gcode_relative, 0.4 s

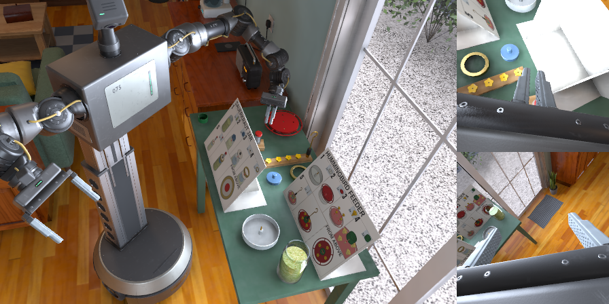R 420 -439 591, 78 17 -60, 15 -98 -9, 110. L 398 510 212, 26 -69 -68, -95 -31 -5, 11. Camera 941 -637 1324, -37 57 -73, 80 59 6

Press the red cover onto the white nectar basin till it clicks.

T2 G91 G1 X-31.0 Y92.2 Z-57.2 A0.5 B1.3 C19.6 S10.9
